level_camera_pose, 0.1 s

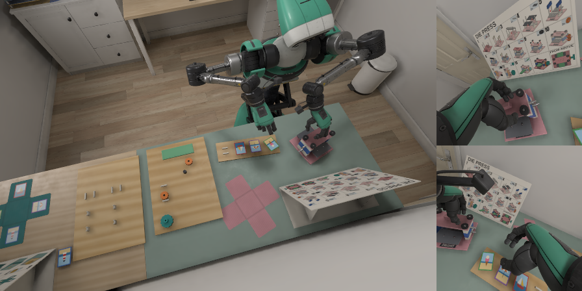R 201 809 483, 30 95 8, 25 1 -97, 31, tips 15 24 124, 24 70 126, 6 69 125, -10 41 65, -21 39 59. L 408 859 473, -4 100 -2, -69 -1 73, 33, tips 15 -23 124, 23 -71 126, 7 -71 125, -10 -40 66, -22 -39 59. Base. Camera 1021, -3 90 43, 100 4 0
R550702371530595508525501403031t500500500i500500500m500500500r500500500l500500500 L602715368496600498431499573033t500500500i500500500m500500500r500500500l500500500 B500500500

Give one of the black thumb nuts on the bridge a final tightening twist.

R550702371530595508525501403030l499500500 L598719368499600499426500567033t500500501m499499500
